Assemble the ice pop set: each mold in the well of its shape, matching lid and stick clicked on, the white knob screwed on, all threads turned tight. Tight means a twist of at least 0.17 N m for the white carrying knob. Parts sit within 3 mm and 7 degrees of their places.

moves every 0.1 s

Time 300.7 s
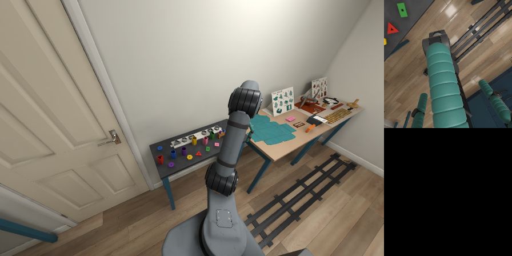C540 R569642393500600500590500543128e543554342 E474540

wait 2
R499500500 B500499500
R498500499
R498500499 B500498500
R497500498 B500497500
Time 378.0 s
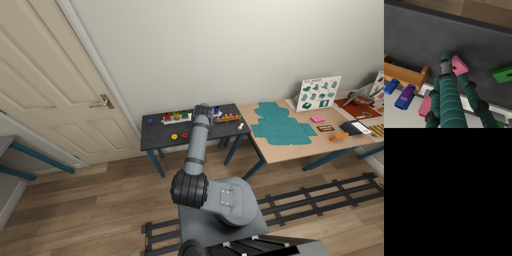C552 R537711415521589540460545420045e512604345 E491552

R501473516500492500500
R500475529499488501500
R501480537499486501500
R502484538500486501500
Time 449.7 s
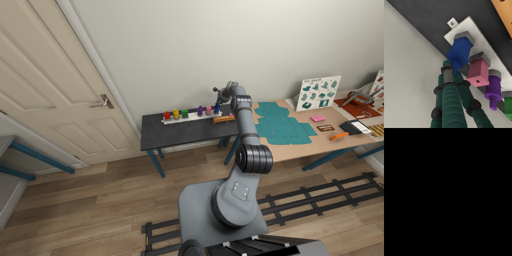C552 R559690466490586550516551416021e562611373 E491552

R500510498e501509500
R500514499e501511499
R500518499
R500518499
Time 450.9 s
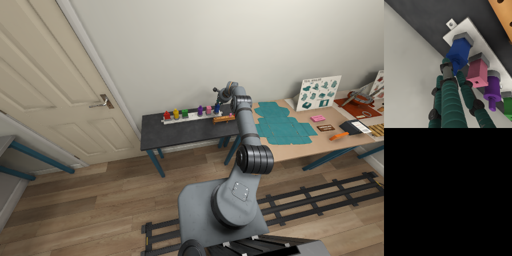C552 R559690466490586550516551415031e562611372 E491552

hold
hold
R500492500
R500482500
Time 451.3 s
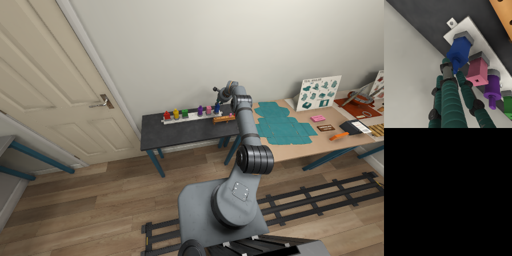C552 R559688466490586550516551416031e562610372 E491552

R501471499
R505465495
R515467486499500499500
R525474475498499499500
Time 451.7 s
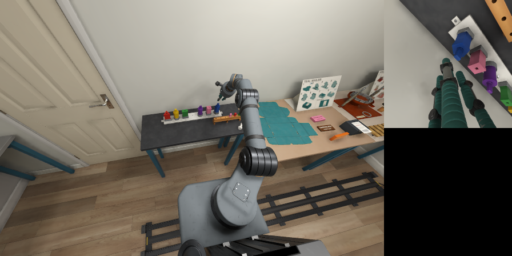C552 R563674462491586550517550415031e565599369 E491552

R534486468497499500500
R538496464497499500500e530483475
R537503464497499500500e529489474
R535507465497499500500
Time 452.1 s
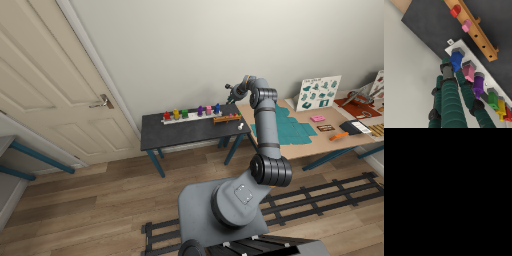C552 R578673447491588547518548414031e576591358 E491552

R527521472497500500500
R518535482498500500500
R508538492
R504532497
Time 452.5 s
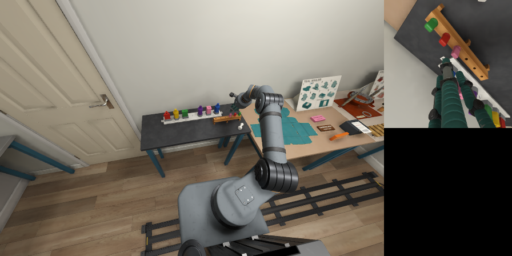C552 R585684440490589545518546413031e583594354 E491552

R501523499499500500500
R501517498
R500510500
hold
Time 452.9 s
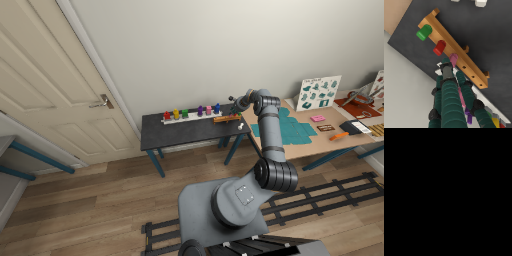C552 R585692439490589544518545412031e583599355 E491552

hold
hold
hold
R499505502
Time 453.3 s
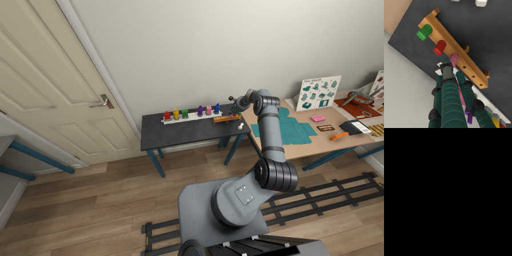C552 R585692440490589544518545413031e583599356 E491552

R498509503500500499500
R498512505
R499512506
R499510506
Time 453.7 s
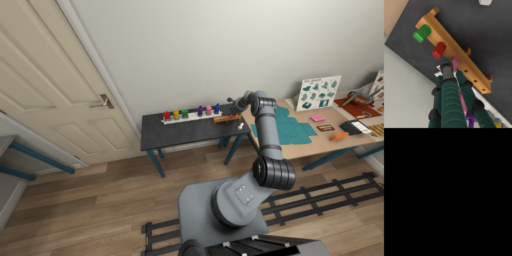C552 R585697442491590544519545412031e582603358 E491552

R499507505500501500479
R499505502
R500504500
hold
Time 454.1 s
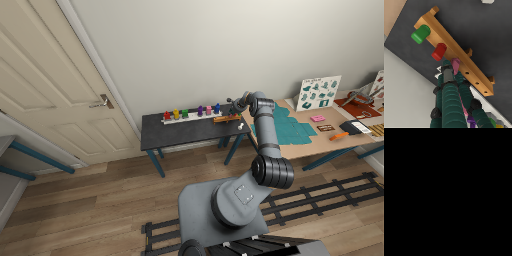C552 R584699443491589544518545412023e581605359 E491552

hold
hold
hold
hold
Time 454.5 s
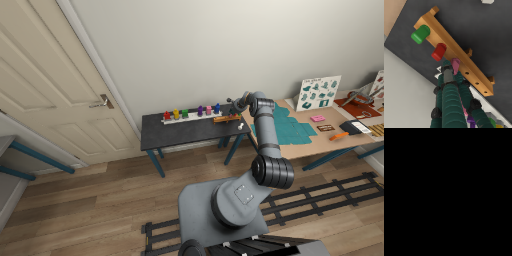C552 R584699443491589544518545412022e581605359 E491552

hold
hold
R500492500
R500481501
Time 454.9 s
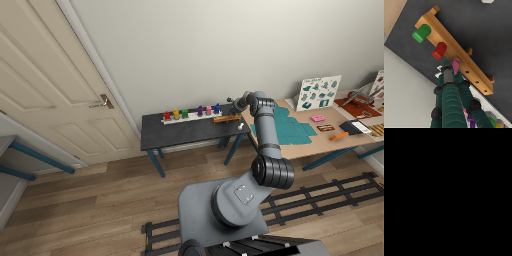C552 R584697443491589544518545412021e581604359 E491552

R500467501
R498458500e499477493
R492452503e494473494
R483454507
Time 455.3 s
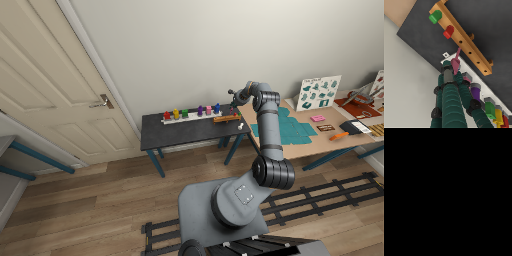C552 R582678444491589544518545413021e580594357 E491552

R468469514
R454485520
R447494522
R447495522
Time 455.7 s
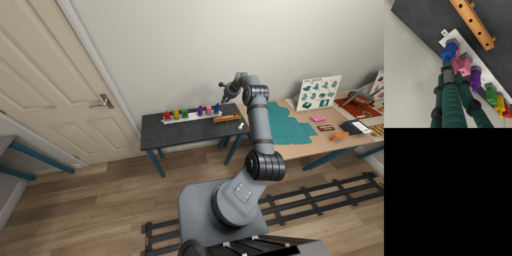C552 R563671452491590543518544412021e569590362 E491552

R450496521
R452496520
R458498518
R465502514
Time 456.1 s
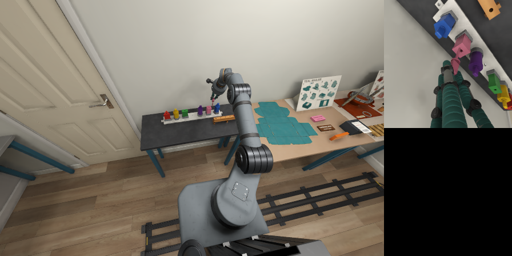C552 R544670460492590543518544412021e554593369 E491552

R478506509
R489509505
R497506502
hold
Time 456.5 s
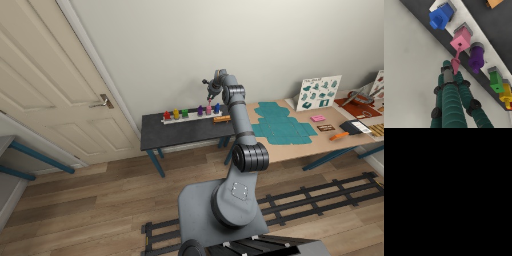C552 R539673462492590544518544412021e549597372 E491552

R500500500
hold
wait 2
R500505501
R501510501
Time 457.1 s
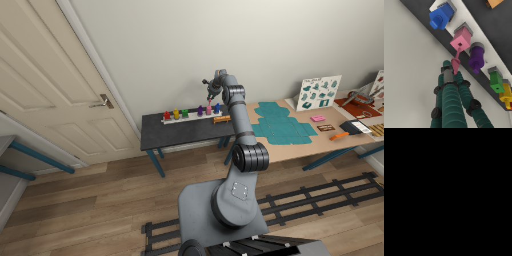C552 R539674462492590544518544412021e549597372 E491552

R501512501
R500511500e502510500
R500514499
R500517500
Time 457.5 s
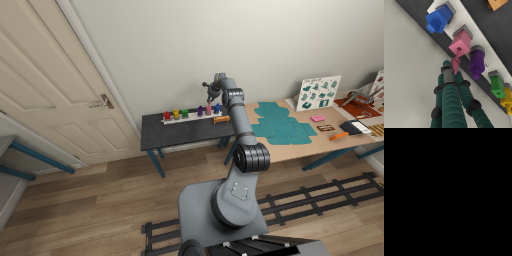C552 R539680462492590544518544412021e549602372 E491552

R500521500
R500523500
R500520500
R501515500
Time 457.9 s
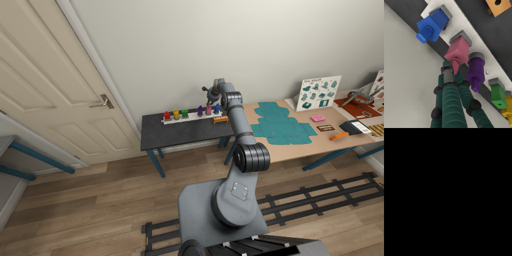C552 R539689462492590544518544412021e549607373 E491552

R500510500
R500510499
R500515499
R500518499
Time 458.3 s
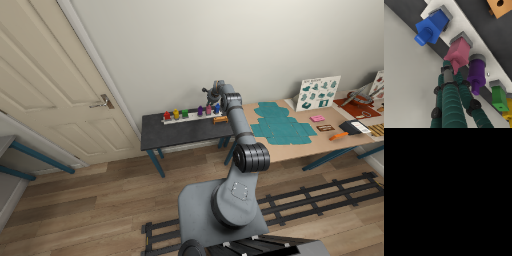C552 R539690464491589545518546413021e549609375 E491552

R500519499
R499518499
hold
hold
R499510499
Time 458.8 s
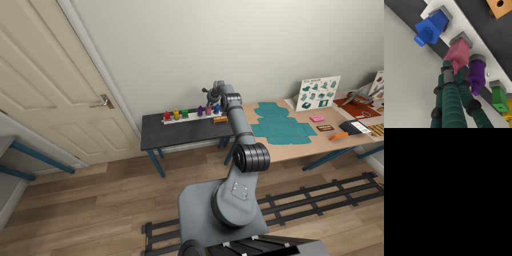C552 R539690464492589545518546413021e549609375 E491552

R499503499498500500510
R499502499
hold
R500499499
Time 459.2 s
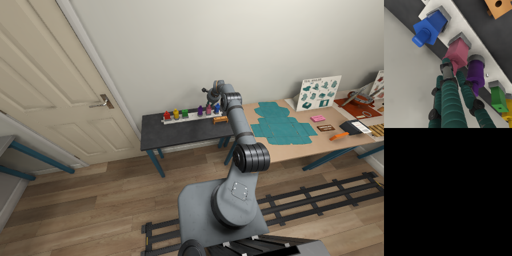C552 R539691462492590543518544412031e549608373 E491552

hold
hold
hold
R500492500
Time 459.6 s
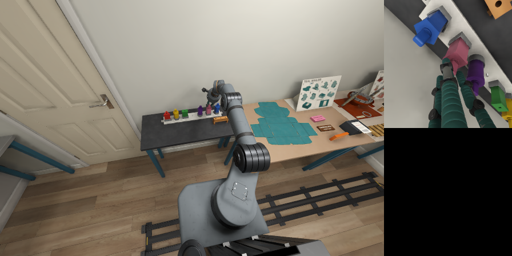C552 R539690462491590543518544412031e549608373 E491552

R500482500
R502471499
R506465498
R520467493501501500500
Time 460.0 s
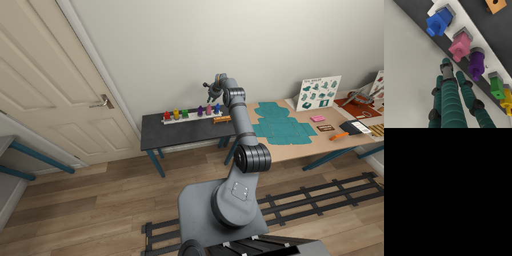C552 R541677461492589544518545412031e550600372 E491552

R534477488
R545488484501500501500e534486483
R549496483501499501500e537491482
R549500482501500501500e536493480
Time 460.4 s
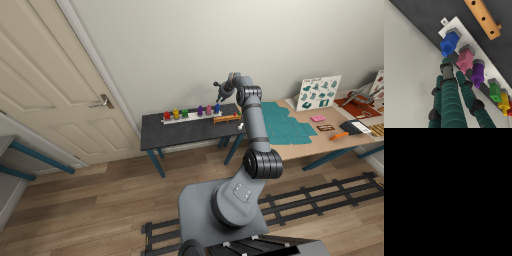C552 R560672454491588546517547413031e563592365 E491552

R549499482502500501500e536495480
R548500482
R550500482501500500500
R549502483501500500500
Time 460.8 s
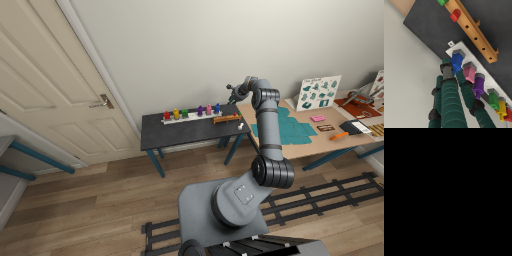C552 R582672446491587548517549414031e578590356 E491552

R546506483501500501500
R535520487501500501500
R523534492501500500500
R511538496
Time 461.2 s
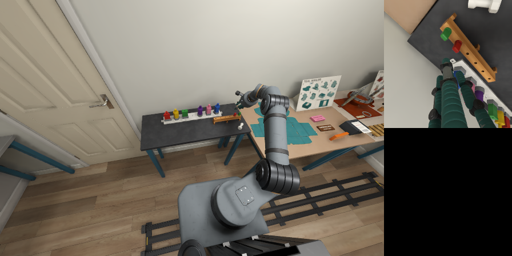C552 R594680442490586549516550415031e588595352 E491552

R505531499
R502523499
R501518499
R500510500
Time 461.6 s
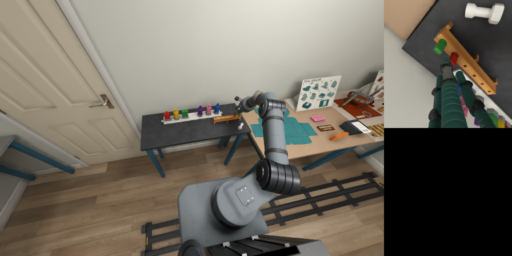C552 R596691441491586549517550415031e589602353 E491552

hold
hold
hold
R499504501501501500500
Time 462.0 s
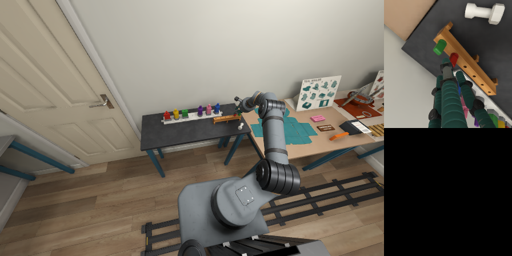C552 R596692441491586550516551415031e589603353 E491552

R498509503
R498512505
R499511508e498514505
R499510507e499514505
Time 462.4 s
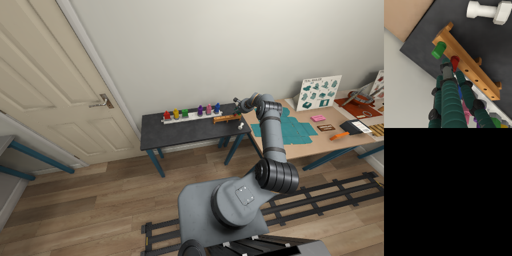C552 R595696443491586550516551415031e588606355 E491552

R499507505500500500479
R500504503
R500506500
hold
